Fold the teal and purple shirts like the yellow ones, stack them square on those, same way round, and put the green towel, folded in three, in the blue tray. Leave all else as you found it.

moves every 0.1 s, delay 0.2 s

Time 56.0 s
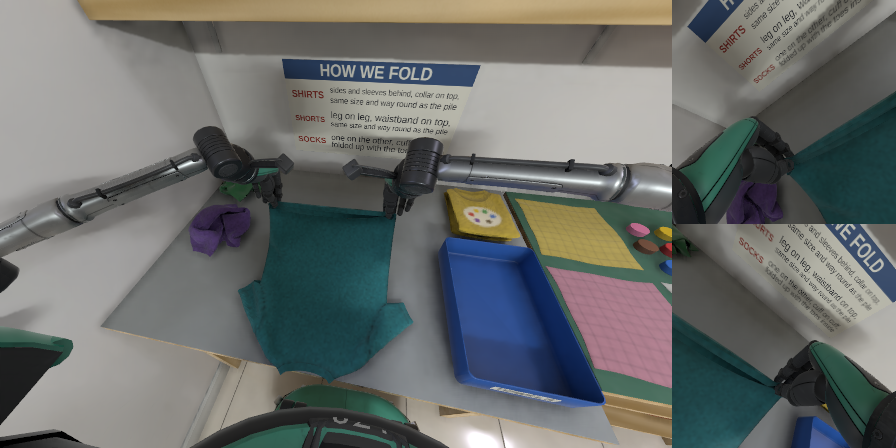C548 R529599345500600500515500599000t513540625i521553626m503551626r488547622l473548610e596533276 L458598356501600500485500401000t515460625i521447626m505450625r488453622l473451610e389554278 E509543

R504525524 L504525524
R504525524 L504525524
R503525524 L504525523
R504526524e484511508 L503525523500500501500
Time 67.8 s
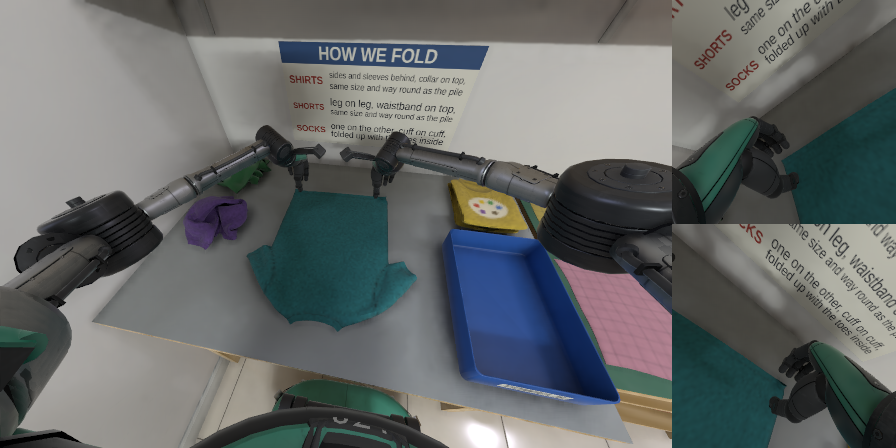C549 R528613380500600500514500599038t515520624i521573625m504574625r487574621l472576609e571543287 L468613389500600500485500401038t515480625i521427626m504427625r487426621l472424609e416560295 E509543

Re512512506 Le491518506
Re511512505 Le492517506
Re510512505 Le493516506
Re509511505 L500499499e494515505
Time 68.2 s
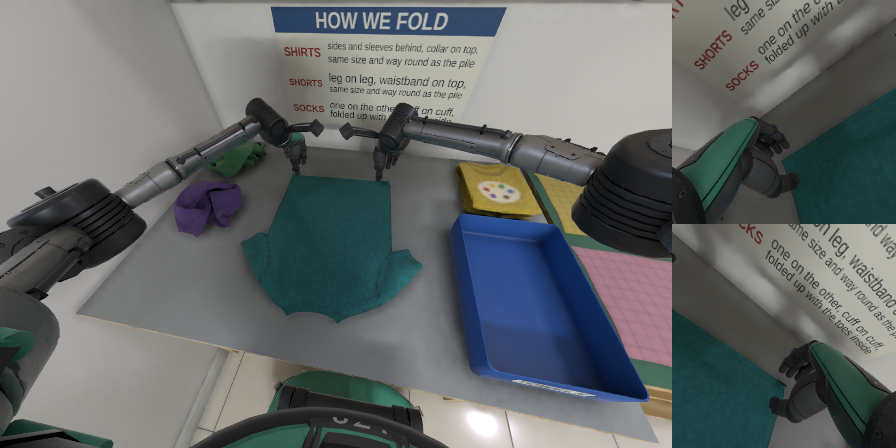C552 R527602376500600500514500599038t515520624i521573625m504574625r487574621l472576609e575537284 L468601385500600500486500401038t515480625i521427626m504427625r487426621l472424609e412556293 E509543

R500500499e507511504 Le495514504
Re505509504 L500500500e496512504
R500500500 Le498509503
R500502500 L500501500
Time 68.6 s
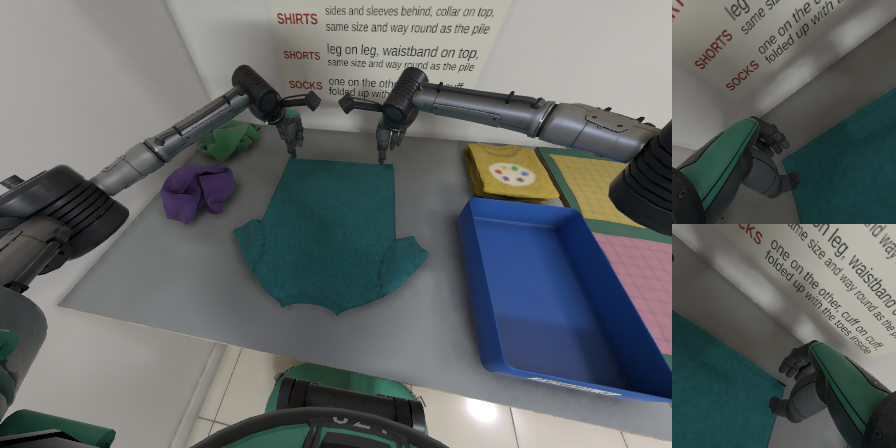C554 R526593372500600500514500599038t515520624i521573625m504574625r487574621l472576609e578532282 L467592381500600500486500401038t515480625i521427626m504427625r487426621l472424609e409553291 E509543

R500500500
hold
hold
hold
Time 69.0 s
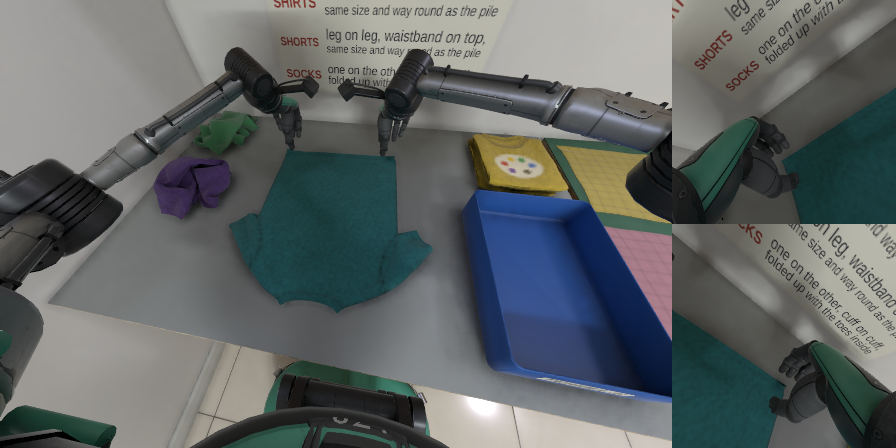C555 R526590371500600500514500599038t515520624i521573625m504574625r487574621l472576609e578530282 L467590380500600500486500401038t515480625i521427626m504427625r487426621l472424609e409551291 E509543

hold
hold
R494498493500497500500t500498500i500502500m500502500r500502500l500502500 L499499500501503500500t500497499i500502499r500502500l500502500
R488496486500493500500 L499498500501506501500t500492499i500505499m500502500
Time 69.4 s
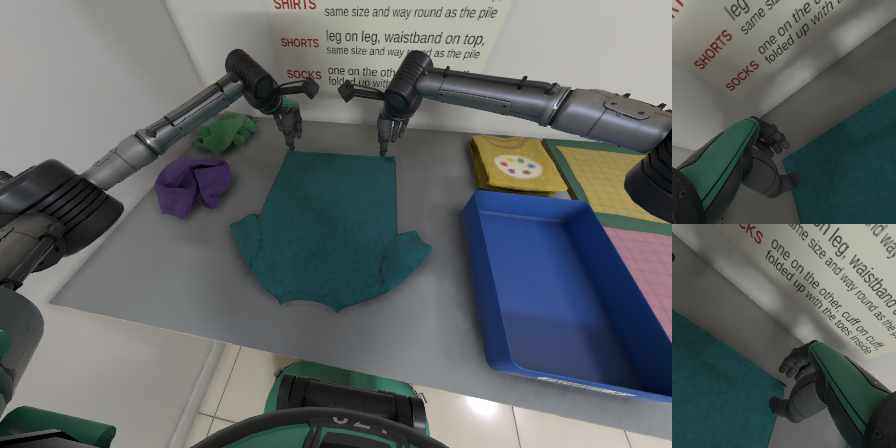C555 R526590371500600500514500599038t515520624i521573625m504574625r487574621l472576609e578530282 L467590380500600500486500401038t515480625i521427626m504427625r487426621l472424609e409551291 E509543

R480492477500489500500 L498497500501510501500t500498500i500502500m500501500
R476490470500486500500 L499496500501513501500t500496500i500502500m500501500
R472488466500484500500 L498495500501514502500t500503500i500498500m500501500
R472488465499483500500 L498495500501515502500i500499500
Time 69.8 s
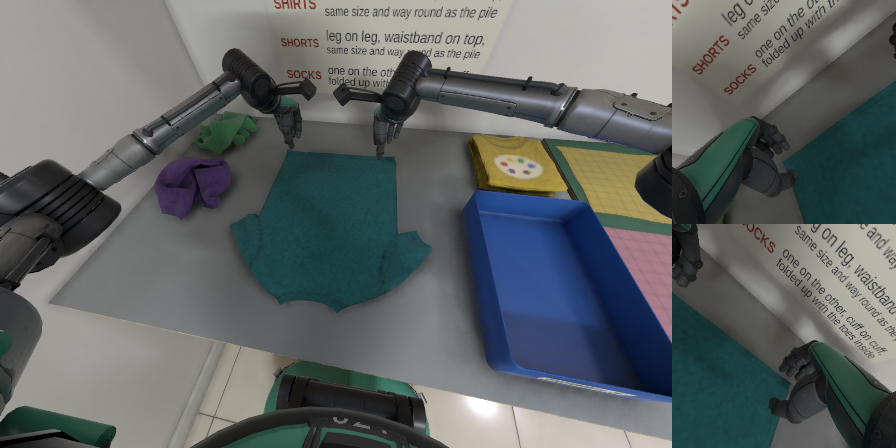C555 R520588365500600500503500600042t515518624i521575625m504576625r487576621l472578609e582529280 L466589380499600501476501403031t515475624i521430625m504428625r487428621l473426609e408551290 E509543

R471488465499483500500e509492496 L497494501501515502500
R472489466499483500500 L497495501501515502500
R471490467499483500500 L498496501501514502500
R471489470499483500500 L498496501501514502500
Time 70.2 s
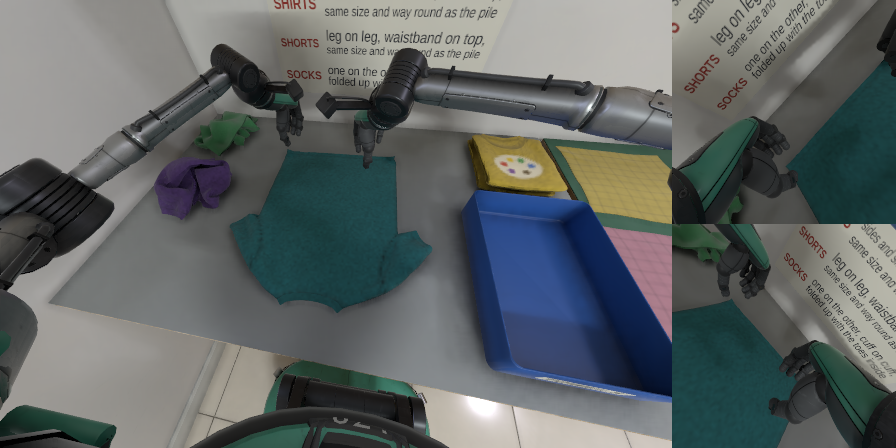C555 R509583351500600501480499598042t515518624i521575625m504576625r487576621l472578609e585526279 L465586380496600503456501410034t515477624i521429625m504429625r487428621l473426609e407550290 E509543

R470492472500483500500 L498497500501515502500
R469494475500484500500 L497497500501515502500
R468497478499484500500e489497505 L497498500501515501500
R467499482499485500500e486498506 L497499501501515501500
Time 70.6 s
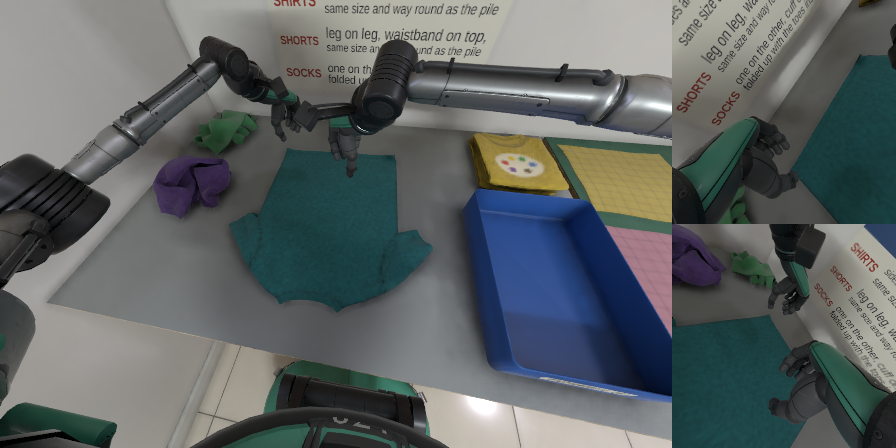C555 R497579339500600500458500591042t515518624i521575625m504576625r487576621l472578609e584525279 L464585381494600505439501421034t515478624i521429625m504429625r487428621l473426609e407549290 E509543

R464502485500486501500e481501508 L497501501501516501500
R462504487500488501500 L497502501502516501500
R460507489500488500500 L497503500502517501500
R458507491500488500500 L497503500502517501500
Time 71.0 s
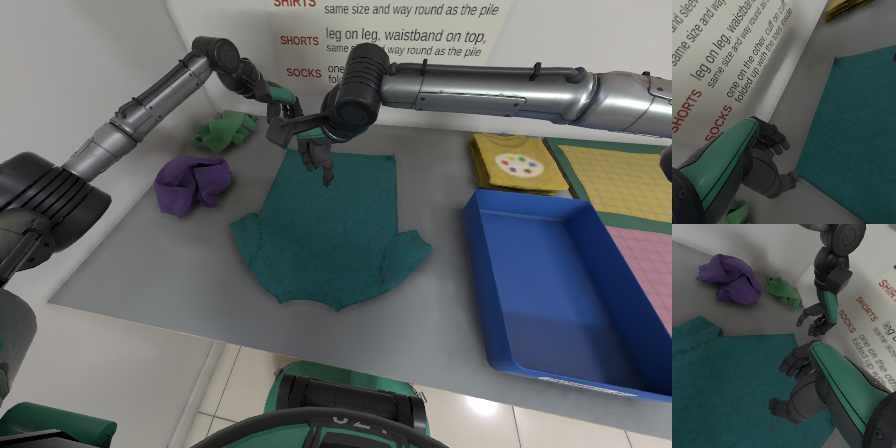C555 R483579332500600500440500580042t515518624i521575625m504576625r487576621l472578609e577525282 L463585381494599508423501436034t515478624i521429625m504429625r487428621l473426609e408549291 E509543

R457509492500488500500 L497503501502516501500
R456509493500488501500e465507507 L496504501502516501500
R455510493500487501500e463507505 L496504500501516501500
R455510494500487500500e463514502 L496503500501517501500
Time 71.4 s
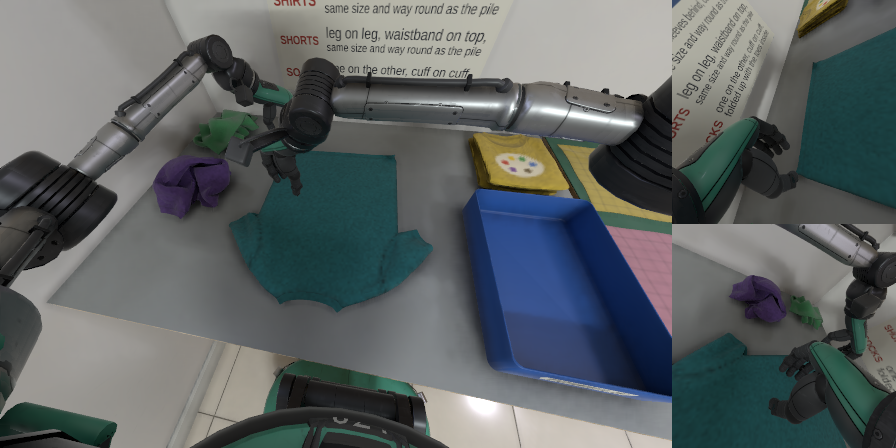C555 R466582328501600499428501569042t515518624i521575625m504576625r487576621l472578609e563528286 L462586382495599513411501455034t515478624i521429625m504429625r487428621l473426609e410549292 E509543

R455510493501488500500e461521500 L497503501502517501500
R457510493501489501500 L497504501502516501500
R465508494501490501500 L498503500501513501500
R475505496500493500500 L498501500501510501500
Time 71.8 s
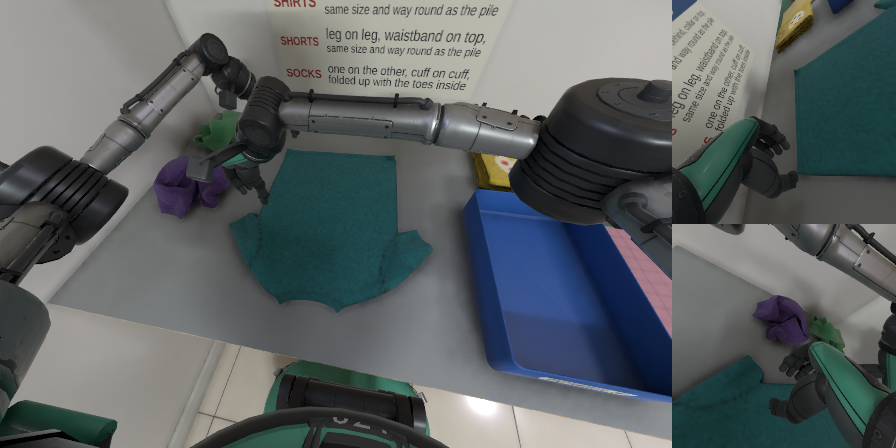C555 R448586326501600499417501555042t515518624i521575625m504576625r487576621l472578609e547535286 L460588382497599516403501477034t515478624i521429625m504429625r487428621l473426609e414549294 E509543

R487503498500496500500 L499500500
R495501499
L500500499500500500500
hold
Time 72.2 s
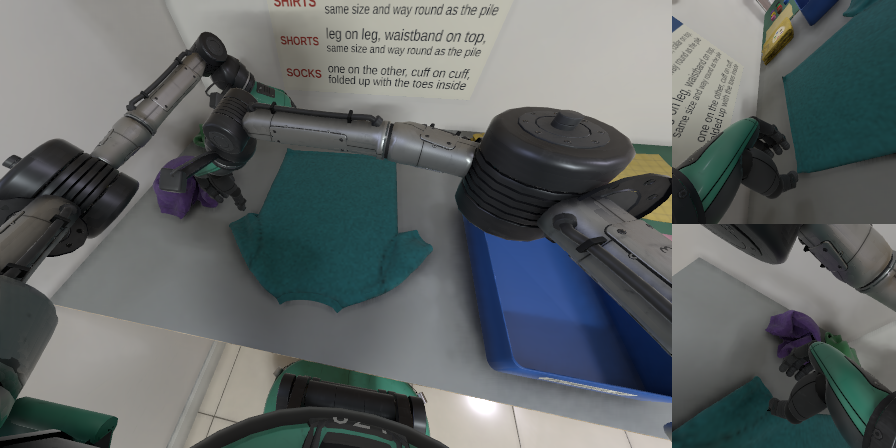C555 R439588324501600499412501547042t515518624i521575625m504576625r487576621l472578609e541537285 L460588382498598518401500488034t515478624i521429625m504429625r487428621l473426609e416548295 E509543

hold
hold
R501502499 L500503500
R501505497 L501507501
R501510495 L502512501
